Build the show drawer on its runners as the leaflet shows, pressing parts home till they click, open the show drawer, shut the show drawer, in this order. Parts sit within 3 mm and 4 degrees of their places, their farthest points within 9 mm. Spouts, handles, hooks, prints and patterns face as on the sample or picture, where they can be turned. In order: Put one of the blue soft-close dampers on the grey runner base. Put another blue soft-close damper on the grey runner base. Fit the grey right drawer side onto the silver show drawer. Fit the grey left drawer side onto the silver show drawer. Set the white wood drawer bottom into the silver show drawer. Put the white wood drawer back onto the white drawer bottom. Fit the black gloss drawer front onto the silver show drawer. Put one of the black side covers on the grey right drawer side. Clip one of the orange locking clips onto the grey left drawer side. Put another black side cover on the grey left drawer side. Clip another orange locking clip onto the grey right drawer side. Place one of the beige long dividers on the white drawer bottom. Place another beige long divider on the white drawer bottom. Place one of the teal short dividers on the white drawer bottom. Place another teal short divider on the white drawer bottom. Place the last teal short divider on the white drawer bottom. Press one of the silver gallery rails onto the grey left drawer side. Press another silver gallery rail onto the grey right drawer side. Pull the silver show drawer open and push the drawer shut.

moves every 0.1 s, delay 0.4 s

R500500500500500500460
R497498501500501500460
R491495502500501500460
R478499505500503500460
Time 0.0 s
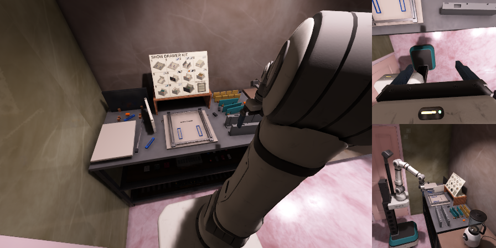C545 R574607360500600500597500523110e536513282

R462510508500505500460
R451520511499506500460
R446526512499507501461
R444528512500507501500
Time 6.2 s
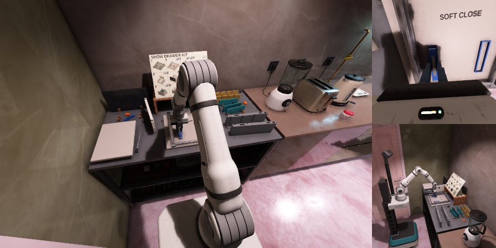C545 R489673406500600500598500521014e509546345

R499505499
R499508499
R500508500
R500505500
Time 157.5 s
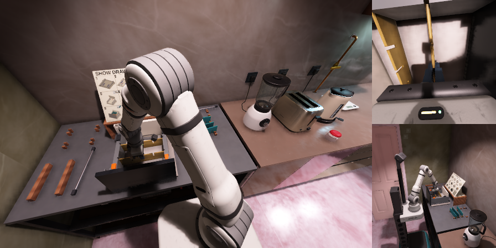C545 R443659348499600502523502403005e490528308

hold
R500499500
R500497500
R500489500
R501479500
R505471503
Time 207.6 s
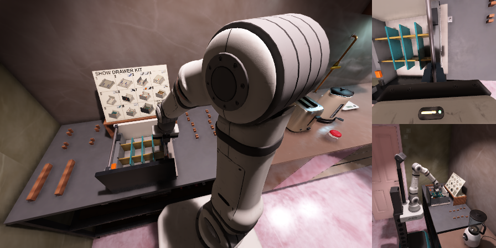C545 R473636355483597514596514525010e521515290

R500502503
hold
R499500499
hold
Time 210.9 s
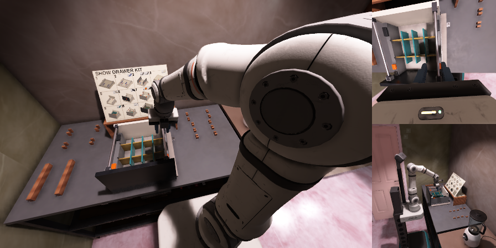C545 R474613355483598513596514524036e529513278

B490500510
B479500523
R500499497 B469499537
B461499548
B455499559
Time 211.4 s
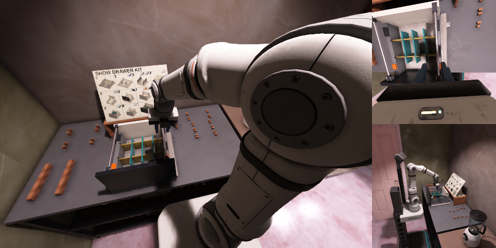C545 R474614355483598513596514524036e530513276

R499500500 B453498566
B454498568
B458498567
B464497562
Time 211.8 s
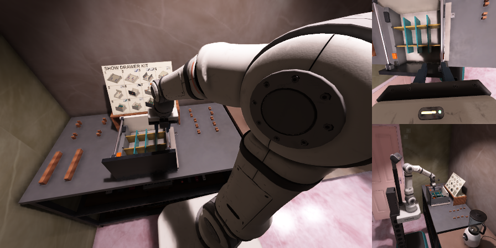C545 R474613355483598513596513524036e530513275

B474496552
B485496536
R499502503
R502501502
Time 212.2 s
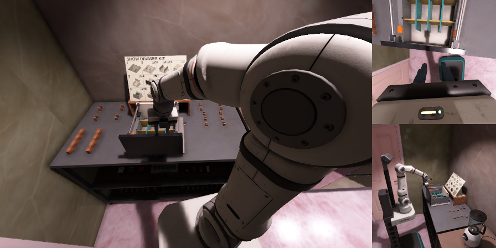C545 R474613355483598513596513524036e530513276

hold
hold
hold
hold
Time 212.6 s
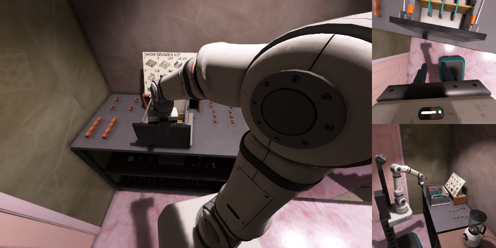C545 R474613355483598513596513525036e530513278

R500500501
hold
hold
R499498503500495499500 B500500500
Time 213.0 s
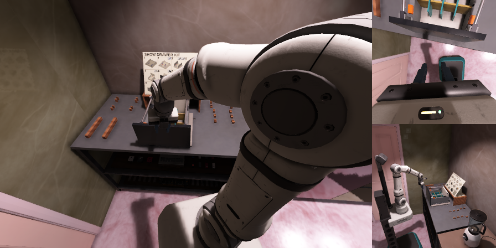C545 R474613355483598513596514524036e529513278

R498497506501490497500
R497501513501482495500
R496506517501474494500
R495509521501469493500
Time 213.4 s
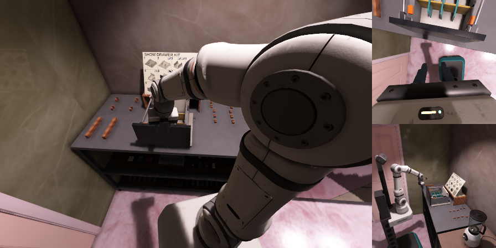C545 R474613355483598513596513525036e529513278

R494511523500468493500
R493511524500468493500
R493510523500468494500
R494509523499468495500
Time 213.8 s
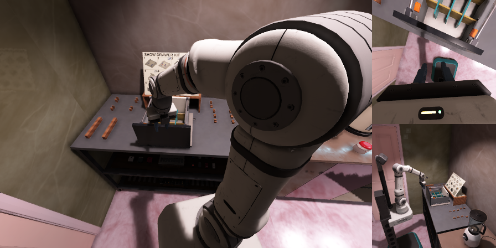C545 R472614361487599510584506553036e524514287

R495509523499469495500
R495509521499470495500
R495509518499473496500
R496509512499480497500
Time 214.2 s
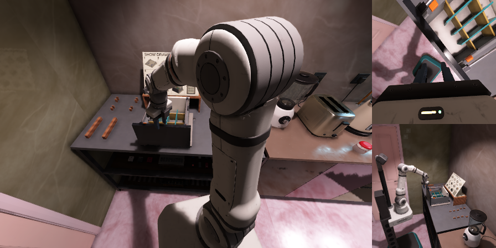C545 R469620372494600504545500589036e516517299

R498509507499488498500
R499505503500495500500
hold
R501500499500500500500
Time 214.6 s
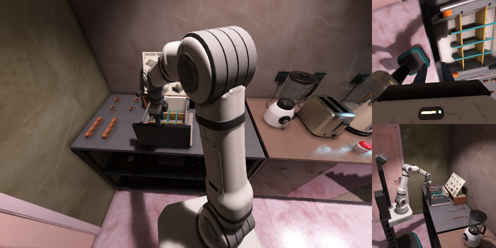C545 R467623379499600501511500599036e511521308

hold
R500501500
R500506500
R501513500
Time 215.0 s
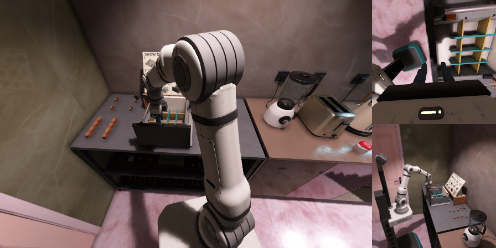C545 R467625380500600500504500600036e510522310

R501520500
R500523500
R500519500
R500513500
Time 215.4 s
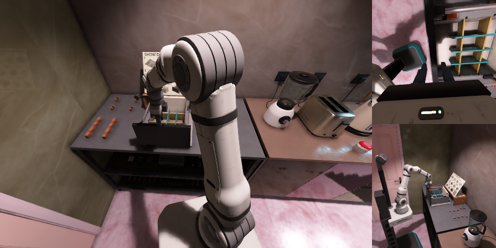C545 R467627380500600500504500600036e509522311

R500506500
hold
hold
R500500500500500500464
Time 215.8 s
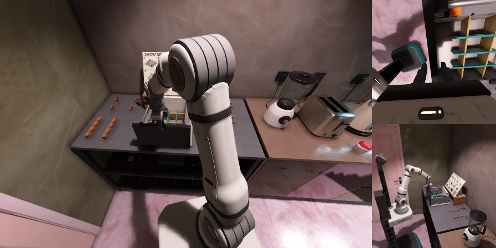C545 R467635380500600500504500600036e507524314

hold
hold
hold
hold
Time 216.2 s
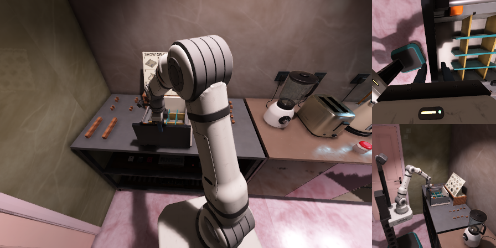C545 R467637380500600500504500600032e507524314

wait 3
R500500494
R500500487
R499499475
R498499463
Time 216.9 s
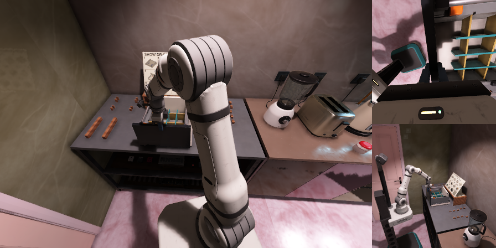C545 R467637380500600500504500600018e507524314

R497499452
R497499447
R497499445
R497499448
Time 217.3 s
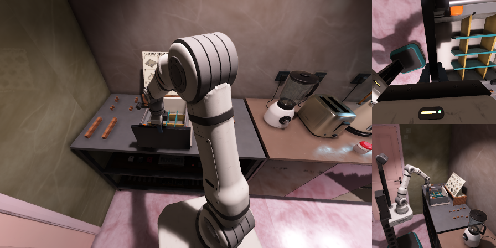C545 R467637372500600502504498600018e509522308

R497499453
R498499454
R498499460
R499499468
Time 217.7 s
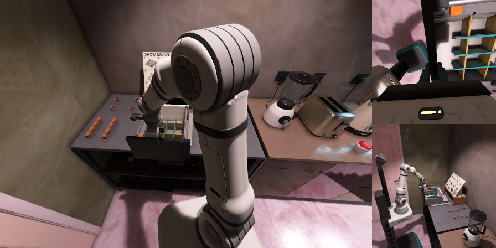C545 R465636352500600500504500600018e512517297

R499499479
R500499487
R500499493
hold
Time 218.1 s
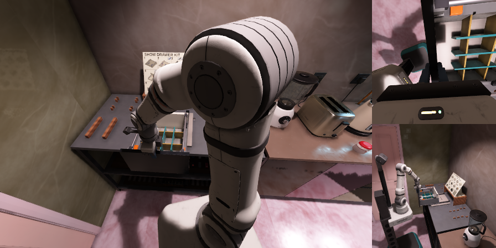C545 R465636334500600500504500600018e517515288

hold
hold
hold
R501499507
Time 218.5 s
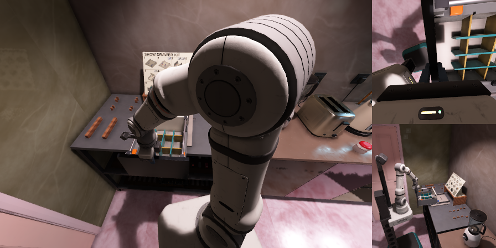C545 R464636331500600500504500600018e518515286

R502499517
R502499532
R503499544
R503499552
R503499554
R503499554
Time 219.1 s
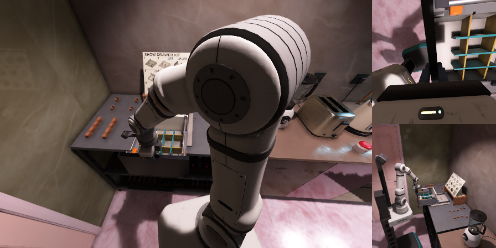C545 R465636336500600500504500600018e516515290

R503499552
R503500545
R502500536
R502500527
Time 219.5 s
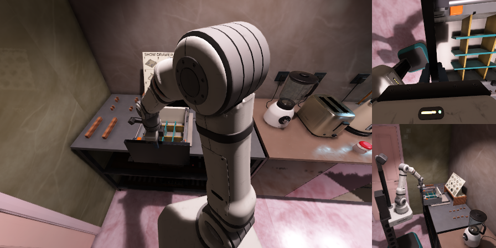C545 R466636357500600500504500600018e510519302

R501500522
R501500516
R501500510
R500500505
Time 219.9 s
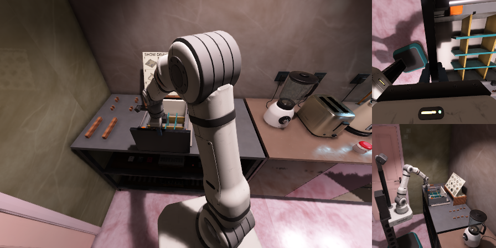C545 R467637374500600500504500600018e508523312

R500499501
hold
hold
R500500500500500500500
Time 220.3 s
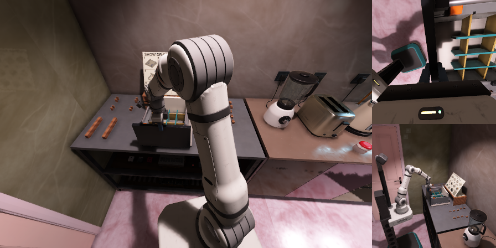C545 R467637380500600500504500600018e507524314

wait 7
R500500500500500500512
hold
hold
hold
R500497500500500500540
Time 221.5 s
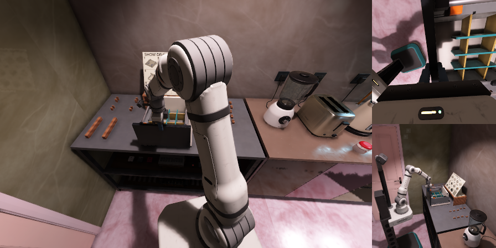C545 R467637380500600500504500600018e507524314

R500489500
R500477498500499500500
R500464491
R499455481
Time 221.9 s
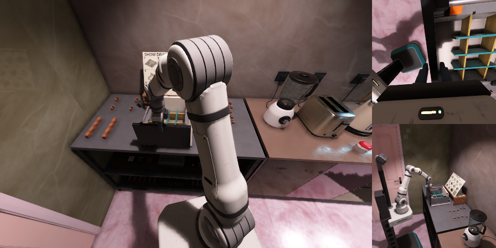C545 R467636380500600500504500600038e507524314

R498454471
R498459468
R498471474
R499483484
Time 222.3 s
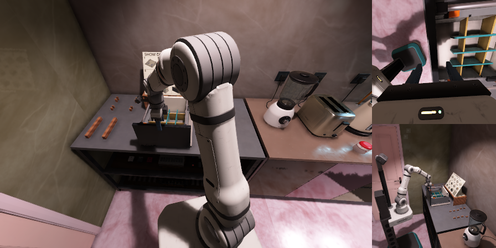C545 R467625378500600500503500600069e511520306

R499493493
hold
hold
hold
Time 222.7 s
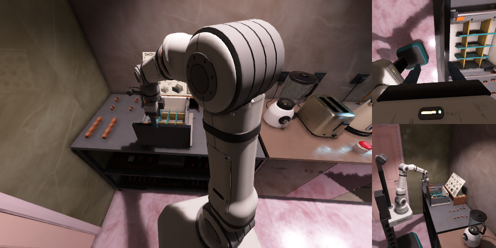C545 R466610366500600501503499600070e517516295

hold
hold
hold
hold
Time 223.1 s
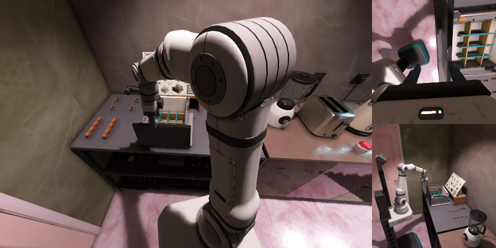C545 R466609365500600500503500600070e517516294

hold
hold
hold
hold
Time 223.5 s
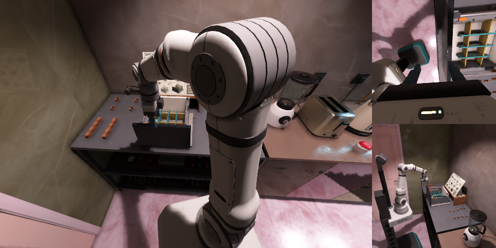C545 R466609365500600500503500600070e517516294

hold
hold
hold
hold
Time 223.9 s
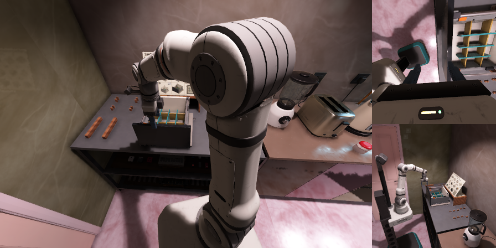C545 R466609365500600500503500600070e517516294

done
